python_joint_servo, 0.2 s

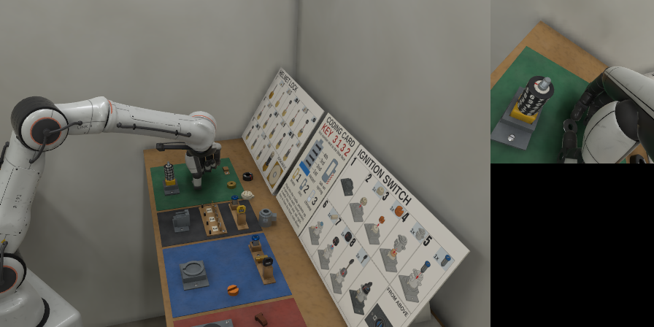R joints 15 22 91 26 62 -99, 689 -27 -2, 2 3 -100, 71 70 4, 9, tips 24 43 155, 25 86 157, 9 62 105, -15 57 94, -30 55 85. Torso joints 329. Base. Camera -207 -997 800, 66 57 -49, 64 -76 -1
arm.servo_j([0.259, 0.385, 1.592, 0.454, 1.089, -1.724])
arm.gripper.move(0.009)
arm.move_thumb(0.024, 0.043, 0.155)
arm.move_index(0.025, 0.086, 0.157)
arm.move_middle(0.009, 0.062, 0.105)
arm.move_ring(-0.015, 0.057, 0.094)
arm.move_little(-0.030, 0.055, 0.085)
torso.move(0.329)
base.move(0.000, 0.000, 0.000)

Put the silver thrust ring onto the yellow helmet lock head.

arm.servo_j([0.259, 0.387, 1.595, 0.454, 1.086, -1.727])
arm.gripper.move(0.000)
arm.move_thumb(0.025, 0.047, 0.153)
arm.move_index(0.025, 0.084, 0.155)
arm.move_middle(0.009, 0.061, 0.100)
arm.move_ring(-0.015, 0.057, 0.090)
arm.move_little(-0.029, 0.056, 0.081)
